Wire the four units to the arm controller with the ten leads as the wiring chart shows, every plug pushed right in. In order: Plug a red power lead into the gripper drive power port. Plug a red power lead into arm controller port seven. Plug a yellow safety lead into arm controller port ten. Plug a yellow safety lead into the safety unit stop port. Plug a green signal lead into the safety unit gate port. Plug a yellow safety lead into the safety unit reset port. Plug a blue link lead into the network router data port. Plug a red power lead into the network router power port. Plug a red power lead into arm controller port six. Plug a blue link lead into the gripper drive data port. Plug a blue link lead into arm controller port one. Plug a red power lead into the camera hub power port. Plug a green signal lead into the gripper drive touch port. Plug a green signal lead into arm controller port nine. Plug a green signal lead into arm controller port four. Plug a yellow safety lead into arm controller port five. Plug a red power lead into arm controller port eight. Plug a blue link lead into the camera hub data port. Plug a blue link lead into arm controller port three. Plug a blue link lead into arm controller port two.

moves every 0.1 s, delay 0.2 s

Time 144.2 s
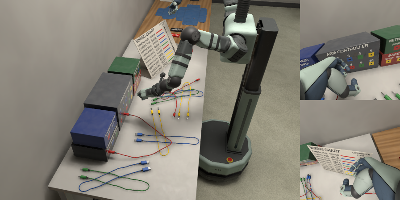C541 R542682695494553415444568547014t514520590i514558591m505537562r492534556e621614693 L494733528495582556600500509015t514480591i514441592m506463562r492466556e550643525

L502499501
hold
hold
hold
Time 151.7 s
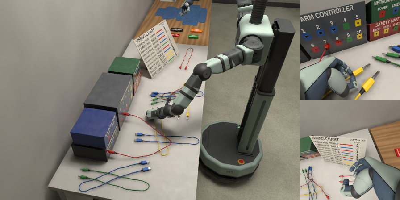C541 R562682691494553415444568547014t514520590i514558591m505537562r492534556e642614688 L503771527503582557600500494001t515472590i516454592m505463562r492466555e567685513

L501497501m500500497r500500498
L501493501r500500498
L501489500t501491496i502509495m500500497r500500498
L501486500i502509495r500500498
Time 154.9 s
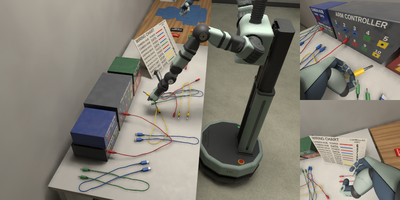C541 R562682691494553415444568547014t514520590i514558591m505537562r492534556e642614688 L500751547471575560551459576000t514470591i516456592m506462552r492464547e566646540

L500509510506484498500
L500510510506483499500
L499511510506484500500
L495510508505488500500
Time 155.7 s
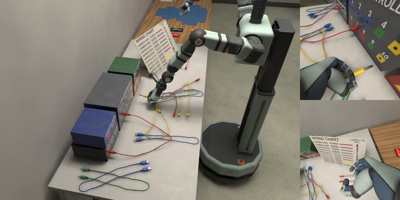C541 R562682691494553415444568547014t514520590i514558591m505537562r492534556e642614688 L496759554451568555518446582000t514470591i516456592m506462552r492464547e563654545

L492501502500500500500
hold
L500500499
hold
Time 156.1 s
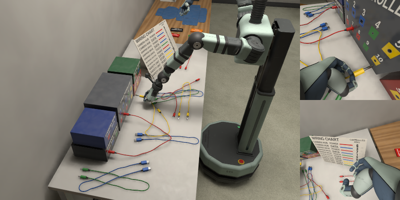C541 R562682691494553415444568547014t514520590i514558591m505537562r492534556e642614688 L490760556450567555517446582000t514470591i516456592m506462552r492464547e562659546

L501499499
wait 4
L500499499
hold
L501500499
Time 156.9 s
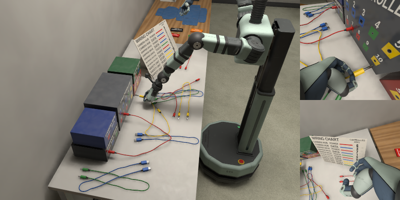C541 R562682691494553415444568547014t514520590i514558591m505537562r492534556e642614688 L490760555450567555518446582000t514470591i516456592m506462552r492464547e562659546

hold
L500499498500500498500
L497499497499499496500
L494499497499498494500
L492499497499498493500
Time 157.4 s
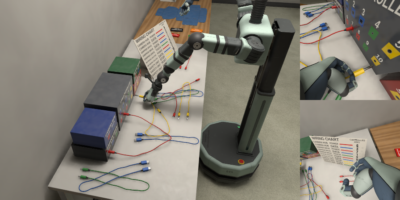C541 R562682691494553415444568547014t514520590i514558591m505537562r492534556e642614688 L490760555451568555517446582000t514470591i516456592m506462552r492464547e562659546

L492499498499499494500
L494499499499499497500
L495499500
L496499501
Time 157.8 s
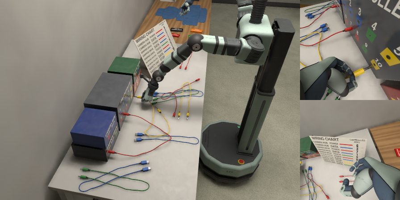C541 R562682691494553415444568547014t514520590i514558591m505537562r492534556e642614688 L487760554457573553510446583000t514470591i516456592m506462552r492464547e562663547

hold
hold
L500500499
hold
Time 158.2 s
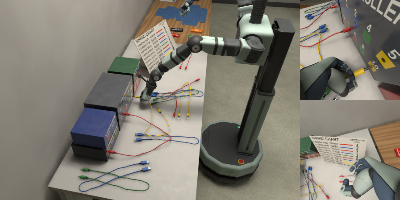C541 R562682691494553415444568547014t514520590i514558591m505537562r492534556e642614688 L485760555457574552509446584000t514470591i516456592m506462552r492464547e561664547

L501499499
hold
L501499500t502484491i503515489m500500501
L499499500500499501500t504479486i505520484
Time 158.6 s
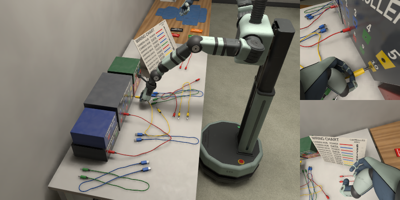C541 R562682691494553415444568547014t514520590i514558591m505537562r492534556e642614688 L485760555457574552509446584000t514470591i516456592m506462552r492464547e561665547

L497498501500499502500t504478485i505520483
L495499501
L494499501i505521482m500500499
L492499502
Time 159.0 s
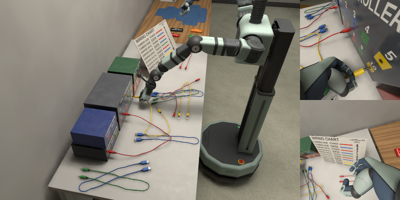C541 R562682691494553415444568547014t514520590i514558591m505537562r492534556e642614688 L483760555455573551509446584000t514470591i516456592m506462553r492464547e561665548

L491499502
L493499501
L494498501
hold
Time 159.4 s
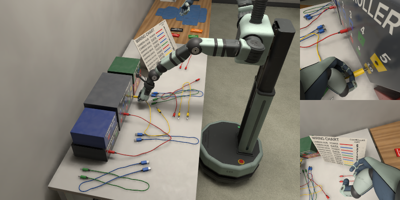C541 R563682691494553415444568547014t514520590i514558591m505537562r492534556e642614688 L481760555455573551509446584000t513469591i516456593m506462552r492464547e561669548

L495499501
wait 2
L493498502
L490498503
L488497503
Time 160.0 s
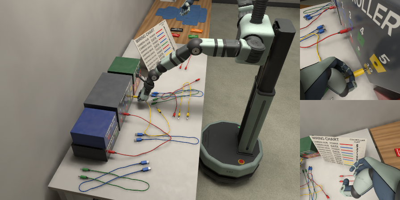C541 R563682691494553415444568547014t514520590i514558591m505537562r492534556e642614688 L481760555455573551509447584000t513469591i516456593m506462552r492464547e561669549

L486497504
L487499504
L491497502
hold
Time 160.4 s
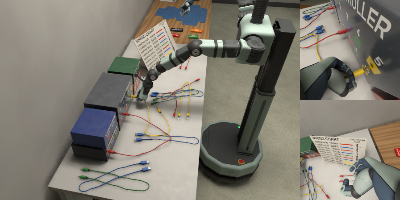C541 R563682691494553415444568547014t514520590i514558591m505537562r492534556e641614688 L479760556455573551508447584000t513469591i516456592m506462552r492464547e561672549

L492497502
hold
hold
hold
L496498501
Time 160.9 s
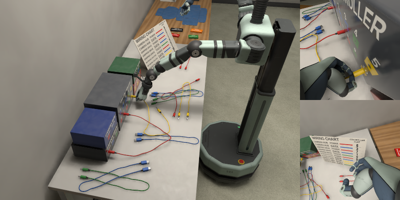C541 R563682691494553415444568547014t514520590i514558591m505537562r492534556e641614688 L478760556456574551508447584000t513469591i516456592m506462552r492464547e561673549

L501499500
Lt504484491i504514489m500501502r500500502
L501499500t502498497i500499496m500502506r500502505
Lt501508501i498488499m500501506r500502506
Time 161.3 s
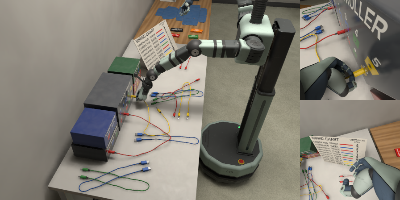C541 R562683691494553415444568547014t514520590i514558591m505537562r492534556e641614688 L478760556455573551509447584000t513469591i516456592m506462553r492464547e561671549

Lt501511500i498486499r500502506
Lt500512501i498487501m500500502r500500504
Lt500506500i499495500m500500504
Lt500501500
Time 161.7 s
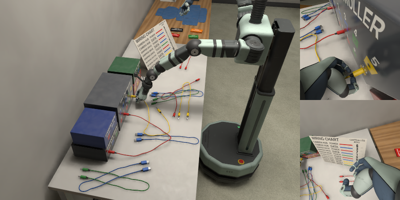C541 R562682691494553415444568547014t514520590i514558591m505537562r492534556e642614688 L478760556455573551509446584011t514477591i514444591m506464558r492467554e561671549

L502499499
L505495497t500496499i500504499m500499500r500500499
L509491495t500499500i500501501m500500501r500500501
L514484493i500500501r500500501
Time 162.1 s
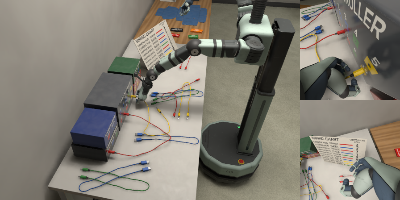C541 R562682691494553415444568547014t514520590i514558591m505537562r492534556e642614688 L479760556455573551509446584015t514480591i514441591m506464562r492466555e561670549

L518478491t500502500e504469496
L519475490499503500500t500501500e506467497
L519476491497506500500
L517477491494509501500r500500499
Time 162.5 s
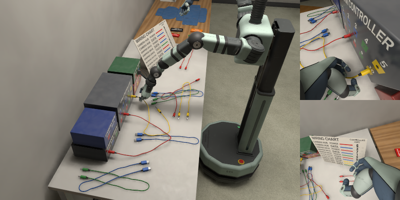C541 R562683691494553415444568547014t514520590i514558591m505537562r492534556e642614688 L485752553455573551510447584014t514479590i514442592m506464563r492466556e562659547

L516479492492513502500
L518482492492515502500
L521485490492514503500
L524489489492514504500
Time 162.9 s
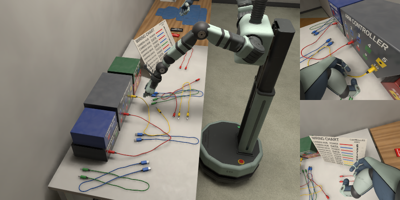C541 R562682691494553415444568547014t514520590i514558591m505537562r492534556e642614688 L492743550462577551525456586014t514479590i514442592m506464563r492466555e566645546

L527491488492515504500
L528494488493515505500
L528498488493514506500
L528502487493514506500
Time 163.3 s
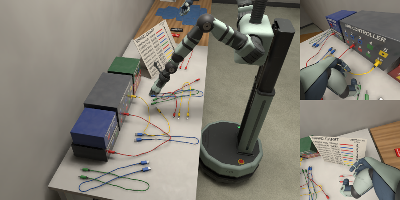C541 R562682691494553415444568547014t514520590i514558591m505537562r492534556e642614688 L503738545468581549546469583014t514479590i514442592m506464563r492466555e571636546

L527505488494515506500
L526508489495515507500
L524511489495515508500
L521515490496515508500
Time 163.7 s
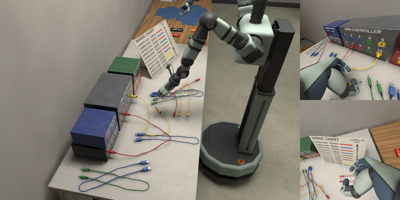C541 R562682691494553415444568547014t514520590i514558591m505537562r492534556e642614688 L517741539470583547569484571014t514479590i514442592m506464563r492466555e573633542

L518518492497514507500
L514520494498512506500
L510521495498510506500
L506516496499506504500
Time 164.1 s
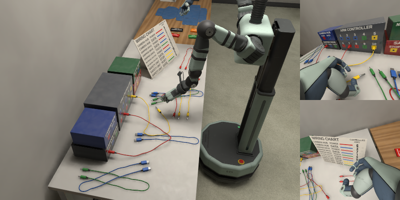C541 R562682691494553415444568547014t514520590i514558591m505537562r492534556e642614688 L524747536471583548582495557014t514479590i514442592m506464563r492466555e570638534

L503510498
L502505500
hold
hold
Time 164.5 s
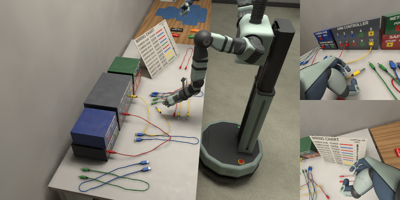C541 R562682691494553415444568547014t514520590i514558591m505537562r492534556e642614688 L526754535471582549586500551014t514479590i514442592m506464563r492466555e566648528

hold
L495504497499501500500t500499500i500501500
L488510495497501499500t500497500i500503499m500500499
L482517493496501498500t500499500i500501500
